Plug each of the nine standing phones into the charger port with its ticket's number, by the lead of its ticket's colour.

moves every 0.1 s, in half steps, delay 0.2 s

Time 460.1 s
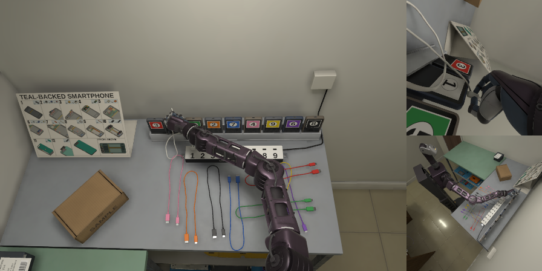C558 R447768438484530594402482489000t513533589i515554592m506538552r491536547l482535543e531750362

hold
R497504497500504500500
hold
hold
hold
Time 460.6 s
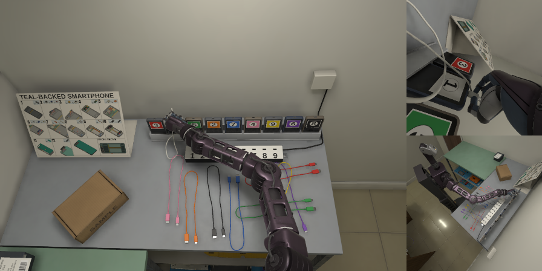C558 R447768438493530595402483498000t514533589i515554592m506538552r491536547l482535543e530752361

hold
hold
hold
hold
Rt506524481i509467468
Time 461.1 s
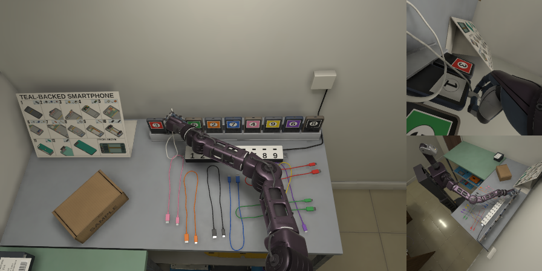C558 R447769438492531595402483497000t514533589i515554592m506538552r491536547l482535543e530752361

hold
R499498498
R501496498
hold
Rt505520485i508469472r500500499
R499496498t505516489i507471477m500501498r500501498l500501499
Rt504512493i506474482
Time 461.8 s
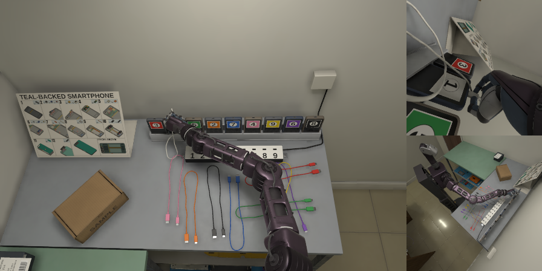C558 R447768438492531595402483497000t514534589i515554592m506538552r491536547l482535543e530752361

Rt504511494i505475483m500501499
Ri505478484
Rt504518490i505478483m500500501
R502500499t504521487i506478481r500500501l500500501
R501500498501500502500t505525483i507475477m500499501
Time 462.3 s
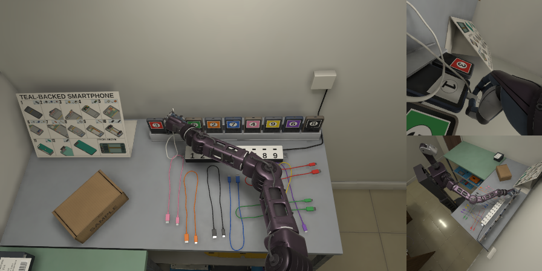C558 R447768438492531595402483497003t515529591i515549592m506539551r491537546l481536542e530751361

R501500496502504506500t505528480i507474473
R500502494501508510500t506530477i509472470
R503504495t506530476i509472469m500500501
R503506497
R501508498i509470468
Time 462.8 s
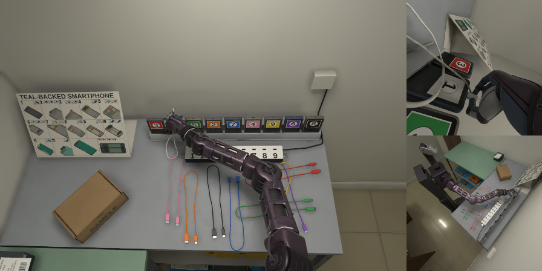C558 R448768437493530595402479500001t514530591i515551592m506538552r492537547l481536543e530753361

R501512498t506526478
R501514498
R502516499
hold
Rt507524476i509467472
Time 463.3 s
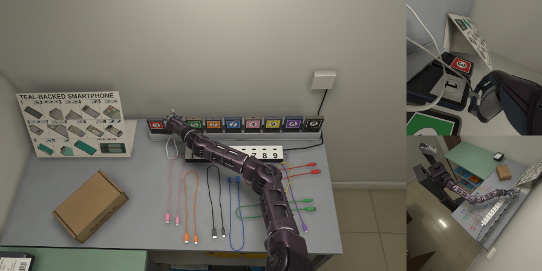C558 R448769437493529595402478500000t513534590i515555592m506538553r492537547l481536543e530755360

hold
hold
R499502498
R499496496
hold
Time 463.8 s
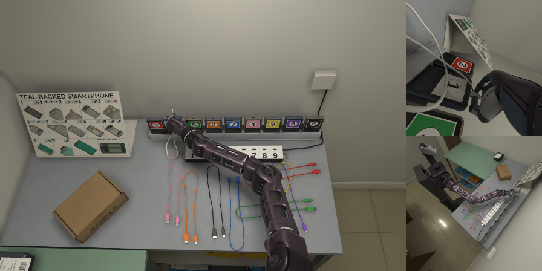C558 R448769437493530595403478500000t512535589i514556592m506538553r492537547l481536543e530755360

R499496498
Rt506521481i508467476m500500499
Rt505517485i506470480m500501498r500500498l500500499
Rt504513489i505473485
Rt503510493i504477489
Rt503512492r500500501
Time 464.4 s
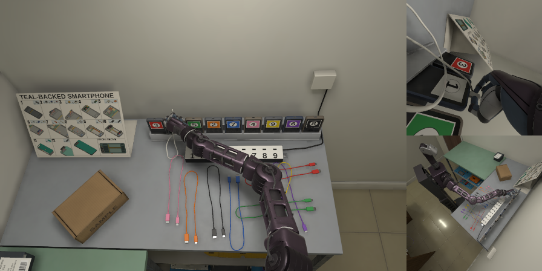C558 R448769437494530595402478500000t513534589i515554592m506539551r492537546l481536542e530755360

Rt504518488i505477485m500499501l501500501
Rt505521485i506475481
R499502498t504519487i505478484m500499502r500499501
R496504499t502508494i502490492m500499505r500498503l501499503
Rt501496500i500503497m500500507r500497505l501497505
R498504499t501492500i499507498m500501507r500498507l501498506
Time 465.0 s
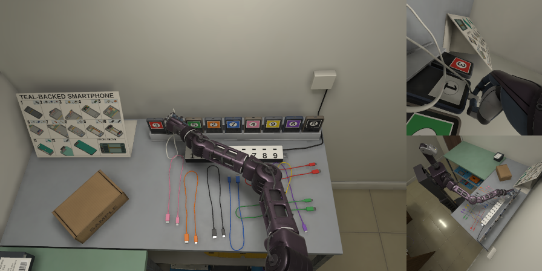C558 R448769437493530595402478500002t513530591i515550593m506538552r492536547l482536542e530755360

Rt501490501i499508499m500500505
Rt500493501i499507501m500499504r500500503l500500503
Rt500498500i499502500r500500502
Ri500499500
Ri500498500
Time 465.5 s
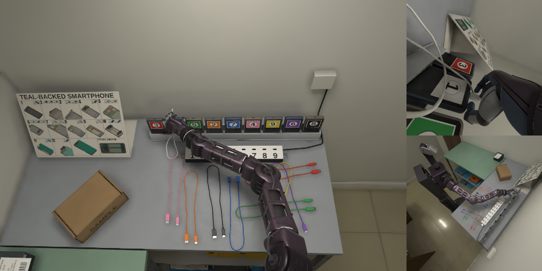C558 R447769437494530595402478500014t514521590i514558591m506537561r492534554l482533549e529755360

R500498494
R500494481
R503488463498500501500
R504482438487498500500
R504480417476498497500
R501484401461494495500
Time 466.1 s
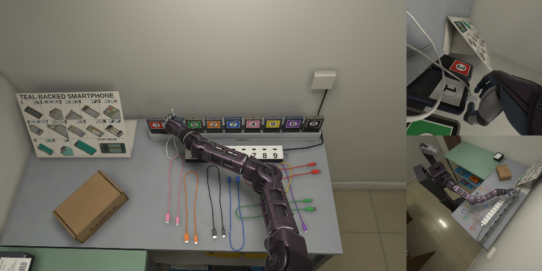C558 R447769434493530595402478500013t514521590i514557591m506537562r492534556l482533550e531755360

R499490396448494493500
R501502395441492493500
R507512393439492492500
R513526391439490493500
R517534390439492493500
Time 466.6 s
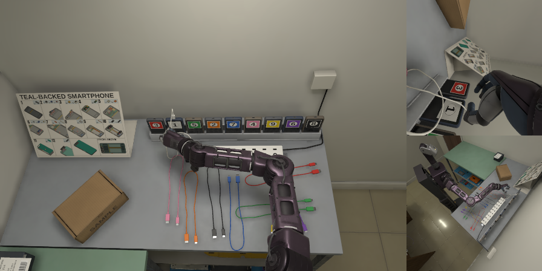C558 R447767412492559580402482503013t514521590i514557591m506537562r492534556l482533550e539745363

R520540389439492493500
R520542387437492492500
R520544387437492492500
R518544390439492493500
R518544390439492493500
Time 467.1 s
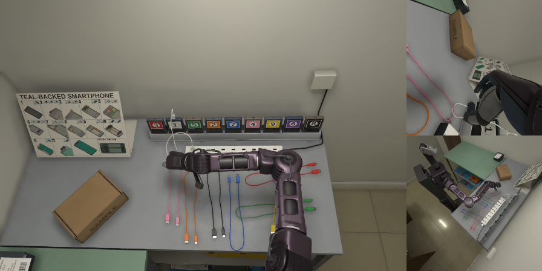C558 R451776384491591541401489503013t514521590i514557591m506537562r492534556l482533550e545739364

R518544390439492493500
R518544390438492494500
R518544390438492494500
R518544390439492493500
R517546390441494493500
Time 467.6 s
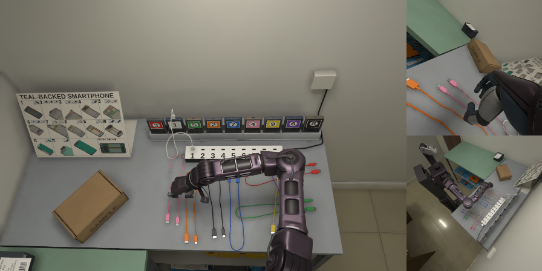C558 R456787356496600492400496500013t514521590i514557591m506537562r492534556l482533550e547738363

R515550405450494494500
R511554428459496496500
R508550458476496497500
R502542480489498499500e492526494
R500524494
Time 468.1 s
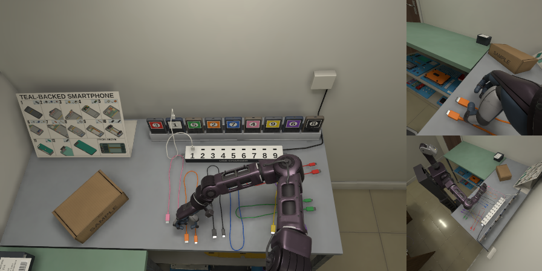C558 R461799331502586450400500495013t514521590i514557591m506537562r492534556l482533550e547746362

hold
hold
R498502499
R489508497
R480518498
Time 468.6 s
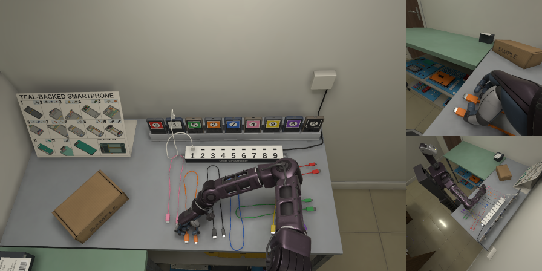C558 R461804329503584445400500495013t514521590i514557591m506537562r492534556l482533550e546749361

R482522497502502499500
R489520497502504499500
R493512498500506500500
R493504498500508500500
R491502499500508500500
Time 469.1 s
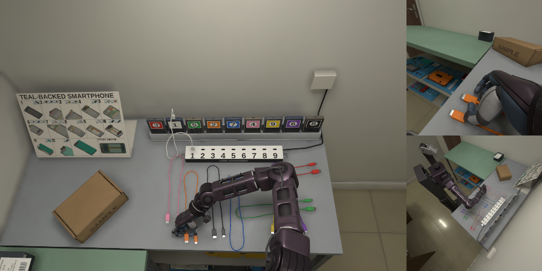C558 R458808329502584446400500496013t514521590i514557591m506537562r492534556l482533550e543753360

R491500499500508500500
R493500498500508500500
R493498498500508500500
R493500498500508500500
R493502496500508500500
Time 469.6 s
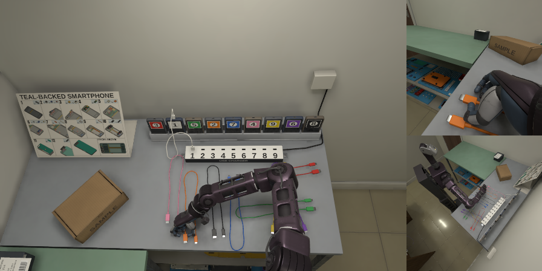C558 R456809329499584445400500503013t514521590i514557591m506537562r492534556l482533550e543754360

R494508495
R497512497
hold
hold
R501506498
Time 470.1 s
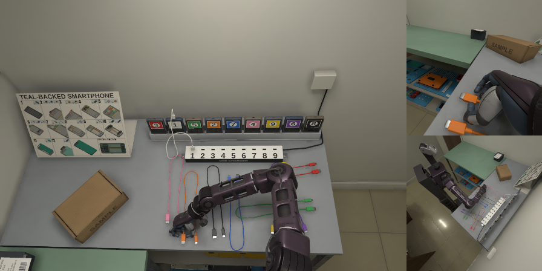C558 R454810329496584445400500507013t515521590i514557591m506537562r492534556l482533550e543755360

hold
Rt499501501i500501501
R501504498t500504501i501496501
R501500498
Rt499504500i500495500
R499500496t499503500i500495500
R499494496i500495500
R499484498t499498500i500499500
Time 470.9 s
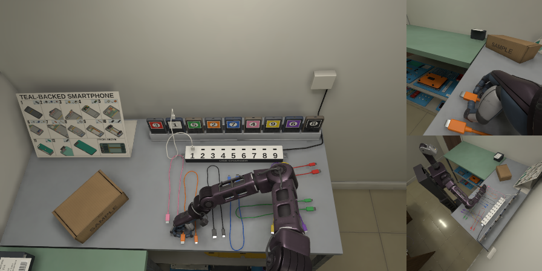C558 R455810329496584445400500507008t515524591i515553592m506537562r492534556l482533550e543755360

R499472498t500501498i500498498m500500499r500500499l500500499
R499464498t501503498i501497498m500500497r500500497l500500498
R499468498t501503499i501498499
Rt501503499i501497499m500500497l500500498
R499494498m500500497r500500498l500500498
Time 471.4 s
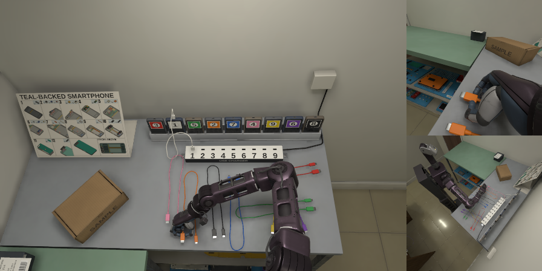C558 R455806329496584446400500507006t514525590i515550591m506537561r492534554l482533549e543752361

Rt500503499r500500498
Ri500496499m500500498l500501498
R500498500502500499500
R502490508506500500500m500500499r500501499
R506480519515500500500
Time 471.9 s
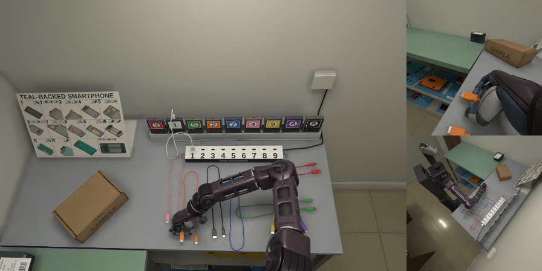C558 R455803329496584445400500507006t515526590i516550592m506537557r492533551l482533546e543751361

R512472534525502501500
R518468551538502501500
R522466564548500500500
R523466575554500500500
R525468580558500499500
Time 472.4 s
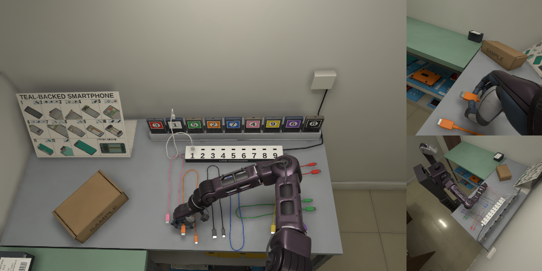C558 R456800334496590456400499508005t515525590i515550592m506537556r492534550l482534545e546744363

R527468582559502501500
R527468582559502501500
R527468582558502499500
R525468580558500499500
R525468580559500501500
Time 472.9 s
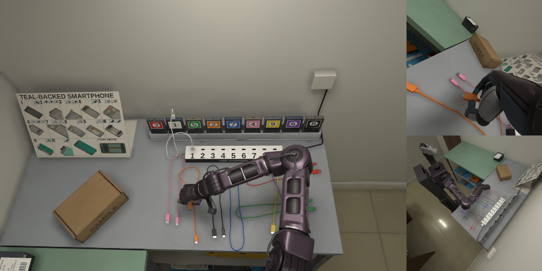C558 R463792357496600506400495507005t515525590i515550592m506537556r492534550l482534545e552730363

R525468582559500501500
R527470582558502499500
R524474587558502499500i501496498r500501499
R521482594559502501500
R514500609554500500500m500501499l500500499
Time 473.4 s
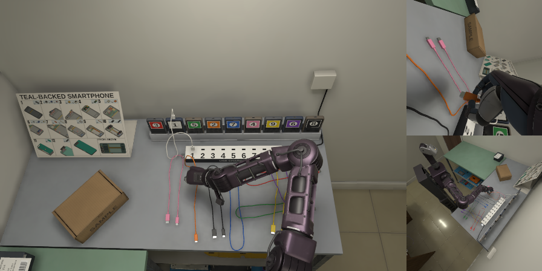C558 R470784379496585552400493505005t515525590i515550592m506537556r492534550l482534545e556720362

R509518617546500500500t501503499
R504528614535500500500t501504499i501495497r500500499
R501528598525502501500t501505499i501494497m500500499l500500499
R501520571515502500500m500500498r499501498l500501499
R501514546t500507497i501493496
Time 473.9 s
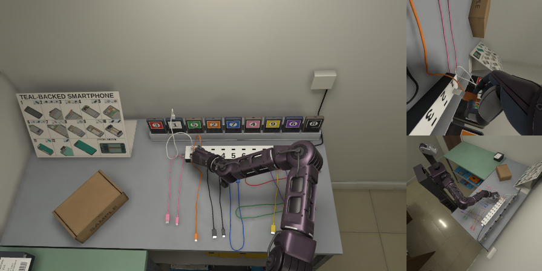C558 R473783406497558582400491502006t515525590i515550592m506538555r492535549l482534544e555724362

R501506523t500506498i501494497
Rt500503499i500496498
Ri500497498m500500501
R499498496502500499500r500499501l501499501
hold
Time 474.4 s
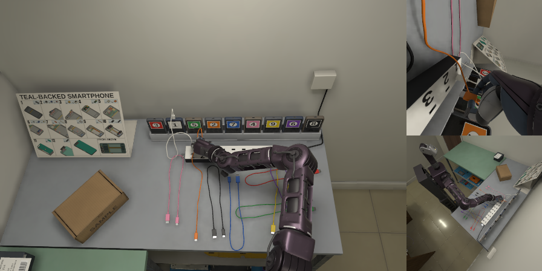C558 R474787418497552585400491502006t515525591i515550592m506538553r491536547l481535543e553729363

R499500498m500500501
hold
R498504499
R498510499501500496500
R498518499502500493500
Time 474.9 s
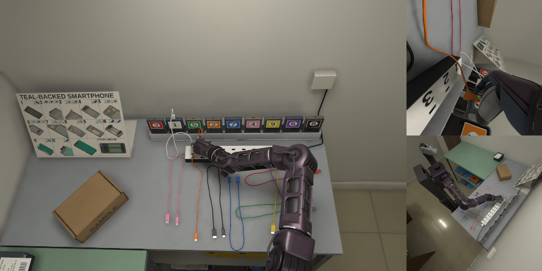C558 R474787417497552586400492502006t515525591i515550591m506538555r491535549l482534544e553730363

R498526501504500493500
R498528499503500495500
R499524498
R499516498501500498500
hold
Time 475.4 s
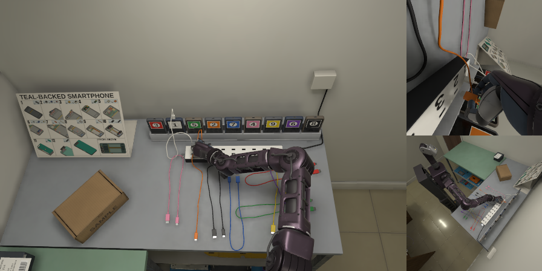C558 R473792418500550586400496502006t515525591i515550591m506538555r491535549l482534544e551734363

hold
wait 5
R499500498
R499504498
R499506498
R499506498
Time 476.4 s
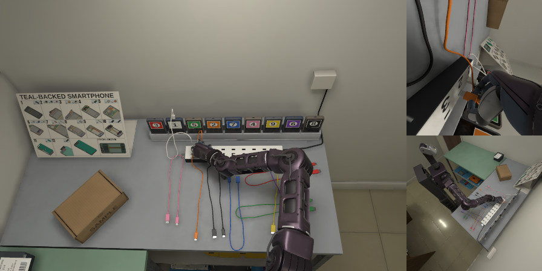C558 R473794418500550587400497502006t515525591i515550591m506538555r491535549l482534544e551735363

hold
Rr500500501
R499502498t501504498i501495498
Rt501505498m500500499r500501499l500500499
Rt501506498i501494497l500501499
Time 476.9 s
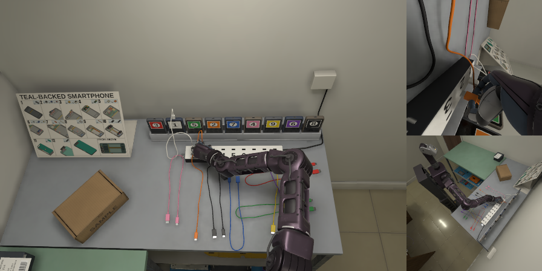C558 R473795418500550587400497502006t515525590i515550591m506538555r491535549l482534544e551736363

Rt502514494i503487493
Rt503524486i505478484m500500501r500500501l500500501
R501504498499500504500t505531477i508473475m499500500r500499500
R503506497500500508500t505531476m500500499r500500499l501500500
R503508497500500513500t505531475i508472473
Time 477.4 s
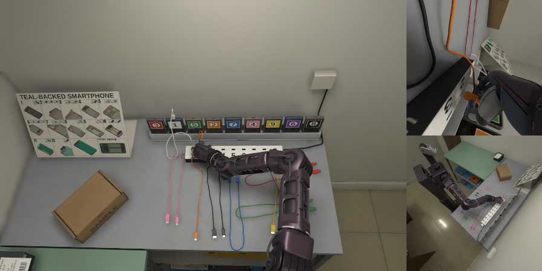C558 R473795418500550587400497502006t515526590i515550592m506538554r491536548l482535544e551736363

R503510497500500513500l500500499
R501512498499500511500i508470472l500500499
R501514498500498506500
R499514498499498504500t506528477i509469471
hold
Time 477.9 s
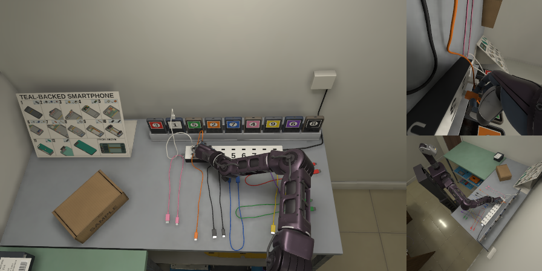C558 R474795418495549587401487502003t514530590i515554592m506538553r491536547l482535543e551736363

Rt507525479i509467469m500500499
hold
Rt507524481i509467470
hold
R497506497500506500500
R499508496500512500500
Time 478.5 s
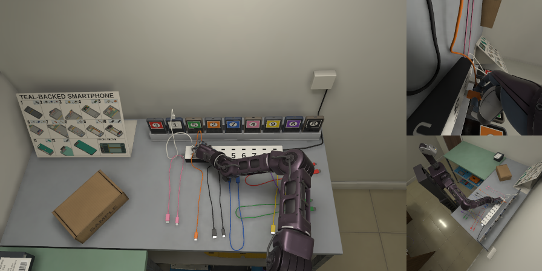C558 R475796418494549587401485501002t512532588i514555592m506538552r491536547l482535543e551737363

R499510496500516500500
R499514496498518499500
R499516496498514499500
R499516496t508525479i509467472
R499516498499490498500
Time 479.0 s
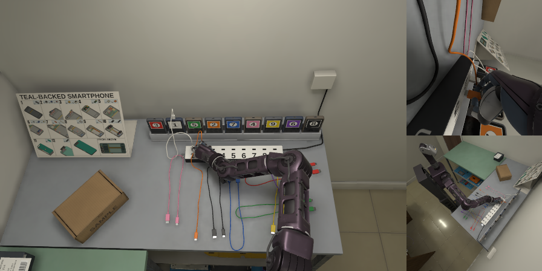C558 R475796418502549587402485511002t512532588i514555592m506538552r491536547l482535543e550739363

R501516498499476498500
hold
R499518496498494499500
hold
Rt508524481
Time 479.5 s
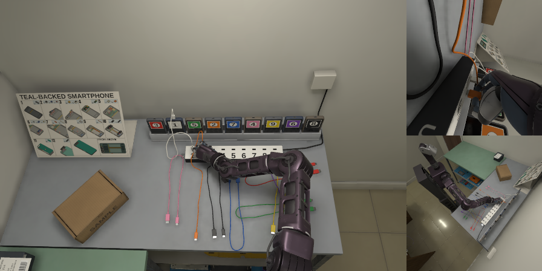C558 R475797418496549587401485504001t511533587i514556592m506538552r491536547l482535543e551738363

hold
hold
R498518494499506498500
R498520494499512496500
R496520495497512497500
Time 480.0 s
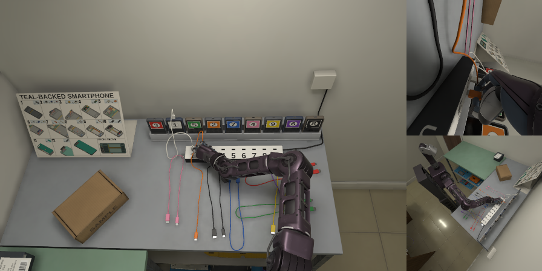C558 R475797418497549587401485505001t511533587i514556592m506538552r491536547l482535543e551738363

R497520497
R499520498499488498500
R499520498499476498500
hold
R501520496497494497500
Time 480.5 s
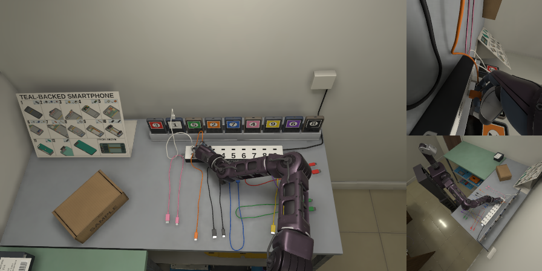C558 R475797418501549587402485510000t509534587i514556592m506538552r491536547l482535543e550740363

hold
R498520494
hold
hold
R498520494499502496500
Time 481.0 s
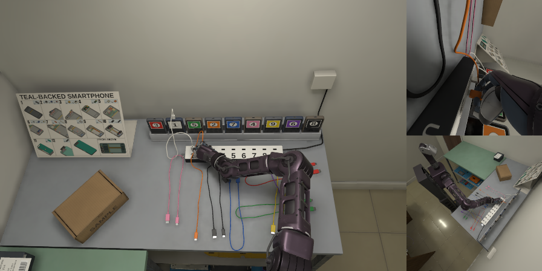C558 R475798418496549587401485504000t509534587i514557592m506538552r491536547l482535543e551738363

R500520494499508496500
R498520494498512499500
R499522496498514499500
R499522496497512497500
hold
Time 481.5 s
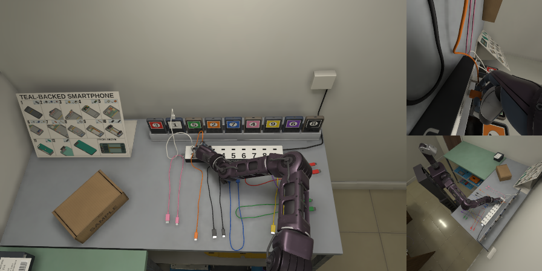C558 R475798418500549587402484509000t509534587i514557592m506538552r491536547l482535543e550739363

R501520496499490496500
R501520496499476498500
hold
R501516496497494497500
hold
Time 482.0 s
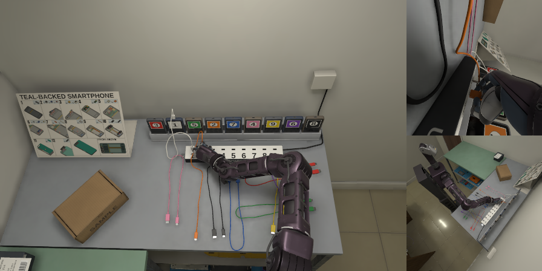C558 R475798418497548587401484505000t509534587i514557592m506538553r491536547l482535543e550740363

hold
hold
R499506496
R499496498
R498494499
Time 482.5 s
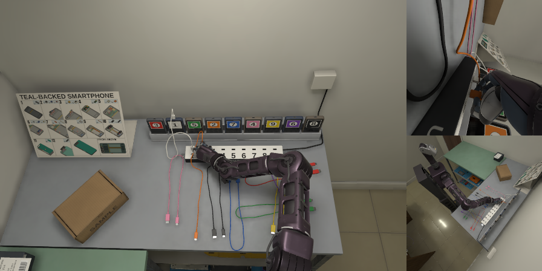C558 R475799418498549587401485506000t509534587i514557592m506538552r491536547l482535543e551739363

hold
hold
R499498498t507520484i508467476r500501499
Rt506517488i506470481m500501499r500501498l500501499
Rt505513492i505473485m500501498
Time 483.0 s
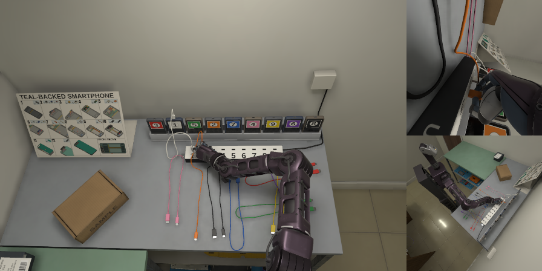C558 R475798418498550587401486505001t511534588i514556592m506538552r491536547l482535543e551738363

Rt505510494i505476488m500501499
Rt505514491i505474484
Rt505519487i506473480m500499501r500500501
Rt506523484i507472477
Rt507526479i508470472
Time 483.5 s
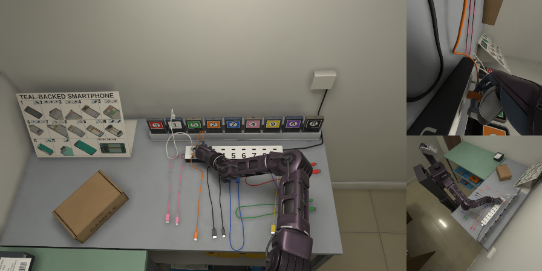C558 R475798418498550587401486505003t512530589i515553593m506539551r491537546l481536542e551738363

R504504499t507527478i508469470m500500501l500499501
R504506499i508469471
R503510497t507526479
R501512498t507525480
R501514498
R501516498
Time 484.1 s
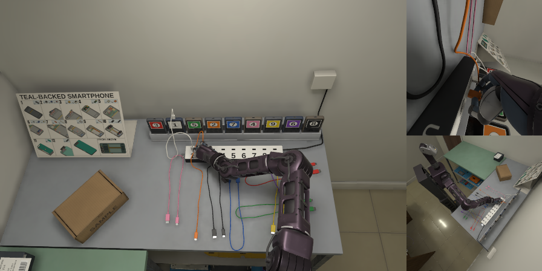C558 R475798418498549587401485505001t512533588i515555592m506538552r492537547l481535543e551738363

hold
hold
hold
R499504498
R499496498
